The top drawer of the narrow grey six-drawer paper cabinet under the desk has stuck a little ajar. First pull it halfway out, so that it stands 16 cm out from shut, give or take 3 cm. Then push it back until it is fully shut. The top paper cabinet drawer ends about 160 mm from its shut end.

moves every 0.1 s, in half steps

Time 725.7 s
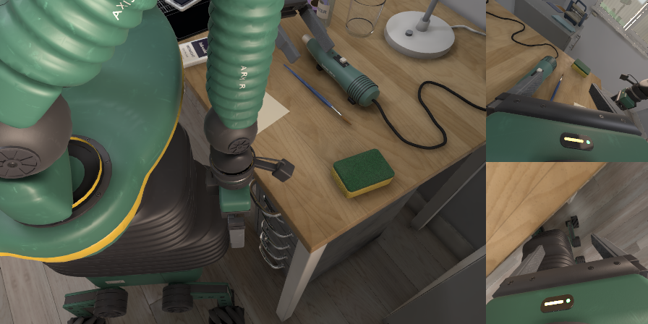C557 R494663325500600500507500400110e494517326 L534625396552539424431467436110e469527460

R498498498 L498496498
B496500500
B484500500
B469500500
B456500500
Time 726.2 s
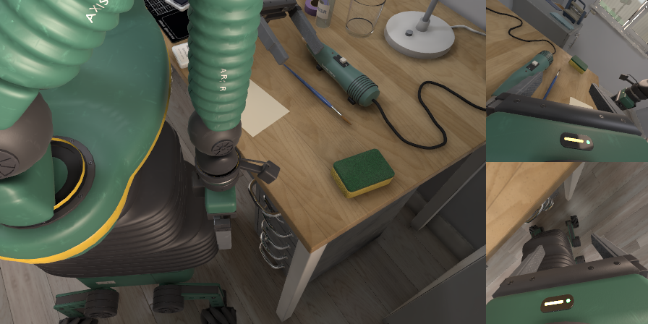C557 R488664325499600500507500400110e487517325 L528626395552539424431467436110e462527459

B448500500
B443500500
B443500500
B449500500
B459500501
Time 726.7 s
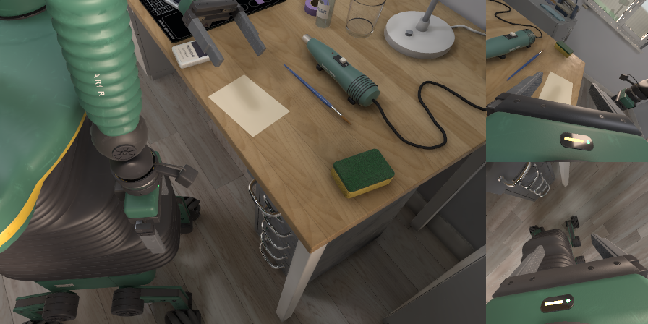C557 R455663323500600500507500400110e458517323 L495624393552539424431467436110e433527457

B472500501
B486500500
hold
hold
hold
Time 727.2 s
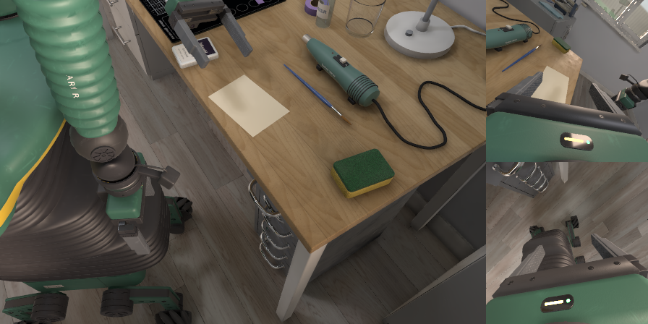C557 R451663322500600500507500400110e451517323 L491625393552539424431467436110e425527457

hold
hold
hold
hold
R510506505504504496500
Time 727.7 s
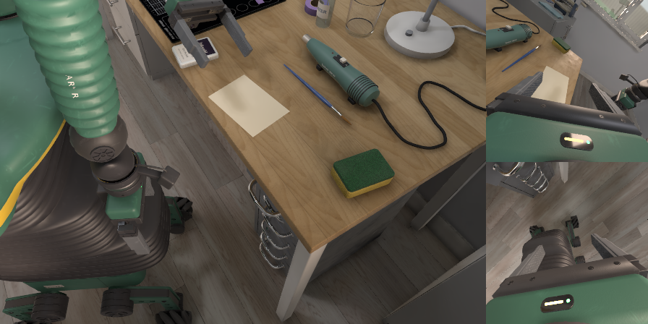C557 R451663323500600500507500400110e451517323 L490625393552539424431467436110e425527457

R521516512511510493496
R534528520515516489500
R544534525519522488484
R549538529524526486500
R551538529524528484483
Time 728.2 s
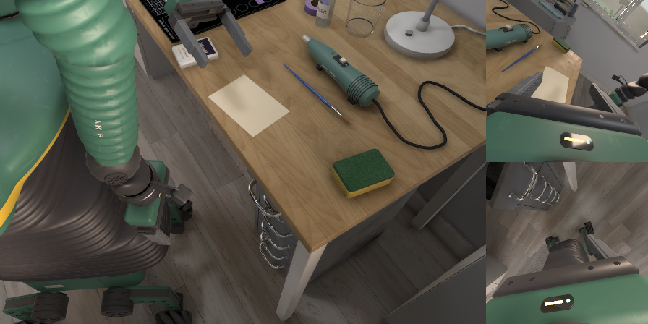C557 R461672329511598515489516402084e461526313 L490625393552539424431467436110e425527457

R551538529526528485500
R552536527526528485483
R550534525526528485500
R546532523525528487483
R544530523525530486500
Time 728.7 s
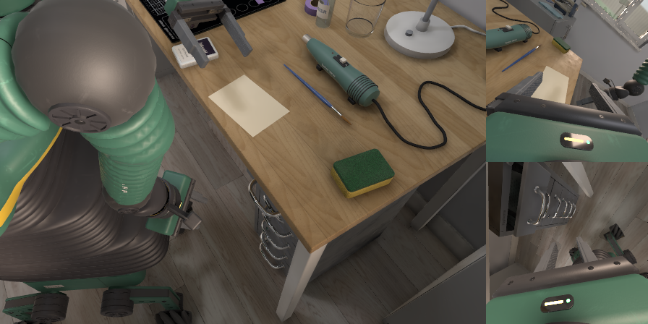C557 R474682336529591530468539413044e470544299 L490625393552539424431467436110e425527457

R542528520525530486490
R540524518525530488500
R541524516525530488500
R541522516525530488500
R539522516525530488500
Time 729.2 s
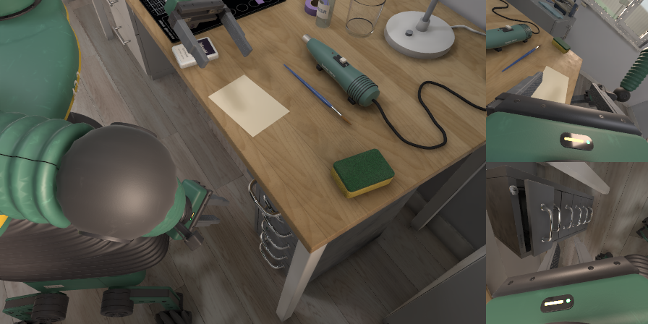C557 R486689341547579539452560435035e472564286 L490625393552539424431467436110e425527457

R537520516525530488500
R537520516525530490500
R533518513523528492500
R527514511519524492500
R519510506515518493500
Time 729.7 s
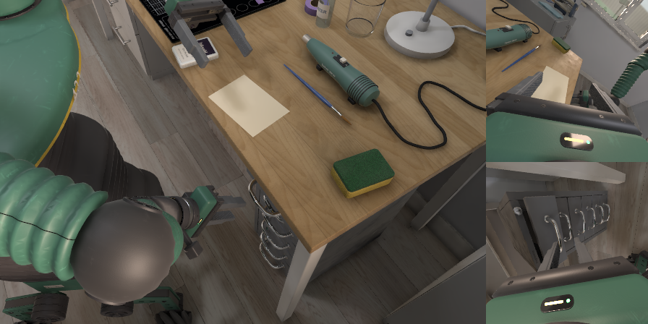C557 R494695345562568539444574462035e470582279 L490625393552539424431467436110e425527457

R514506505511510495500
R506502503504506498500
hold
R498496500500500500500
hold
R502498500
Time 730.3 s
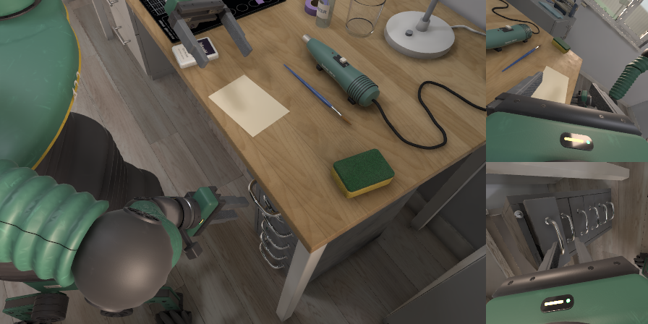C557 R496696345565566539444575466035e469586278 L490625393552539424431467436110e425527457

R513502509505500494500
R526508519507500489500
R538514526507500487500
R543518529507500487500
R542518526505500490500
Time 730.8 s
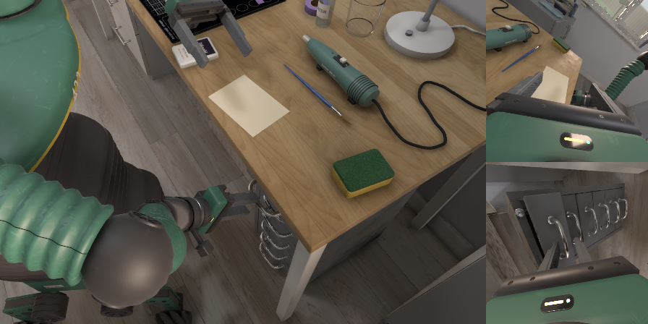C557 R504699350570558542451582470035e467594280 L490625393552539424431467436110e425527457

R534518522
R521512514502500498500
R511506507502500500465
R506500503
hold
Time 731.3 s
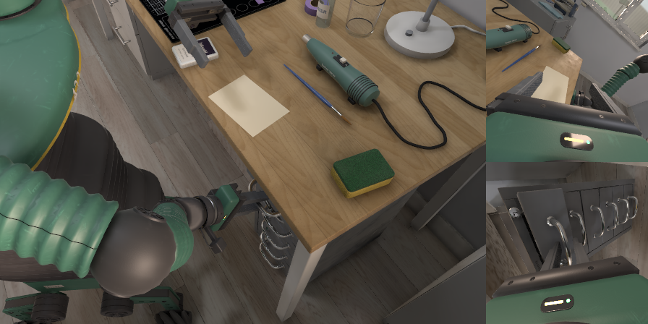C557 R509702354571556543452583471021e467598284 L490625393552539424431467436110e425527457

R498498500
hold
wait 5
R498494500
hold
hold
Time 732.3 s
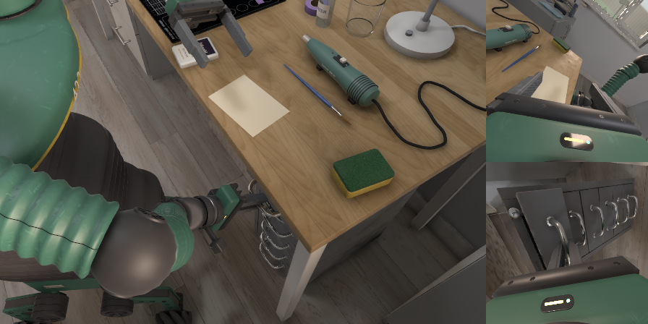C557 R509703354571556543452583472012e467598284 L490625393552539424431467436110e425527457

hold
R488494495
R477494488
R460494478
R447494468498498498500
R435494463e492500479
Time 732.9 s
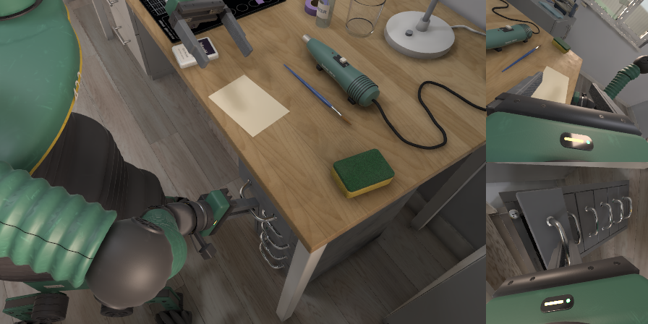C557 R504703351571556543452583472012e466598280 L491625393552539424431467436110e425527457

R434494461
R438494462
R443494466
R454494473
R466494480
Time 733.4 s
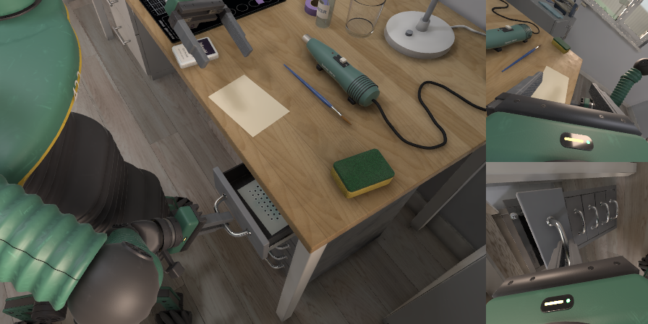C557 R489703341571555543452583472012e462600274 L490625393552539424431467436110e425527457

R481494488
hold
hold
R510494505
R525494515
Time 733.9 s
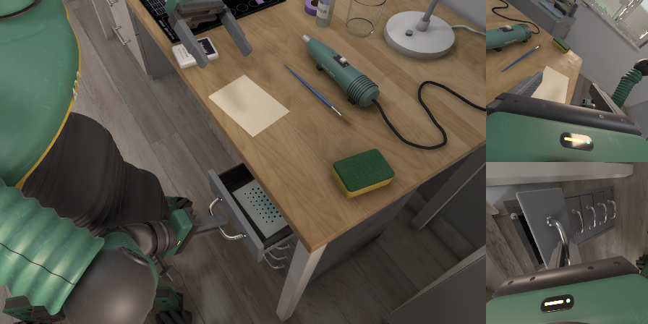C557 R486703340571556543452583472012e462600273 L490625393552539424431467436110e425527457

R549494529
R566494541
R578494548
R583494551
R580494548
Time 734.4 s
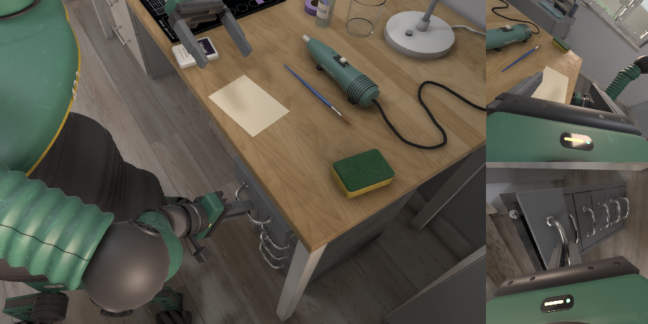C557 R504703351571556543452583472012e466598281 L490625393552539424431467436110e425527457

R572494543
R557494536
R542494526
R528494519
R519494514
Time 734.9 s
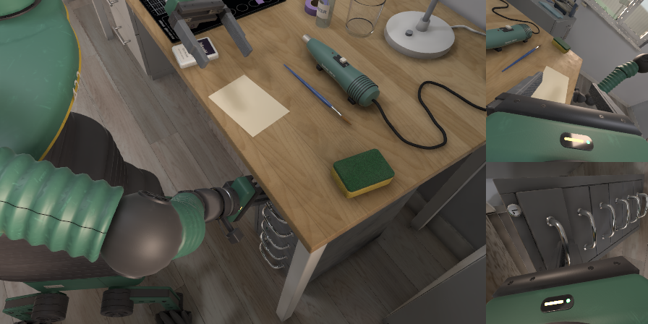C557 R519703360571556543452583472012e468598289 L490625393552539424431467436110e425527457

R509494507
R500494502498498498524
hold
R496494500
hold
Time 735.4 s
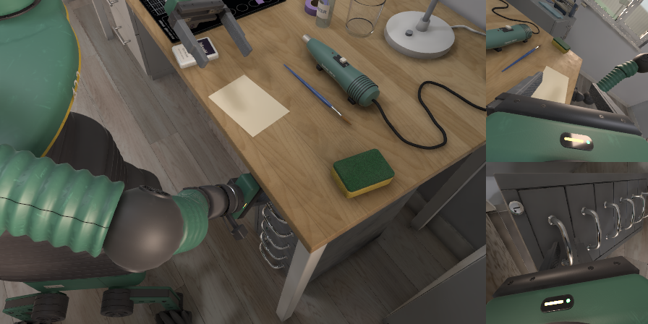C557 R520702361571556543453583471036e469597290 L490625393552539424431467436110e425527457

hold
hold
R498498498
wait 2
R485488490500500500504
R470476481500500500522
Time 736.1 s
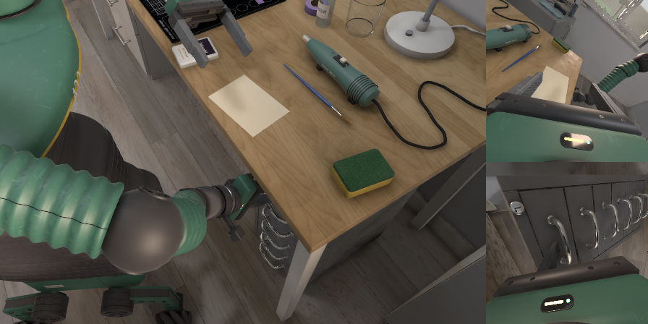C557 R518701359571556543453583471045e469597289 L490625393552539424431467436110e425527457

R447464467
R430458457500500500517
R419458450
R417466449
R432476457
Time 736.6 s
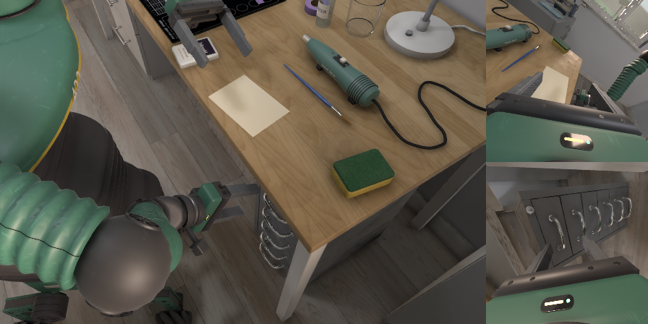C557 R499692348571556543452583471070e468590278 L490625393552539424431467436110e425527457

R451484469
R474492483
hold
R498498500
hold
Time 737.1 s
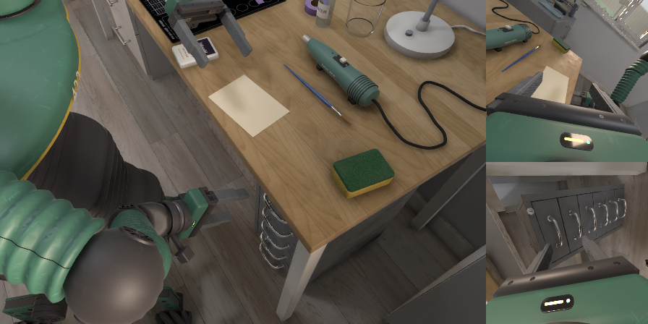C557 R494691345571556543452583471070e466589274 L490625393552539424431467436110e425527457

hold
hold
hold
hold
hold
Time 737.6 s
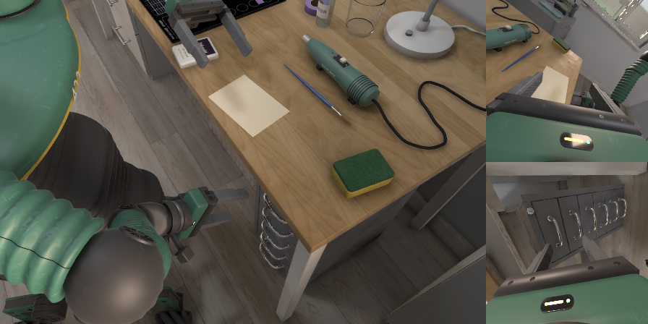C557 R494691345571556543452583471070e466589274 L490625393552539424431467436110e425527457

done
